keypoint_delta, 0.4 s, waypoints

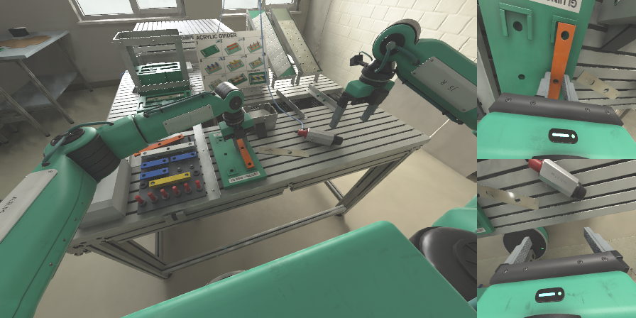R 349 303 442, 0 100 0, 95 -1 30, 110. L 11 441 477, 19 98 7, 94 -20 27, 25. Camera 484, 0 74 68, 100 0 0

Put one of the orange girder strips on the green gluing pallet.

R500500500 L506502503462508486508496499
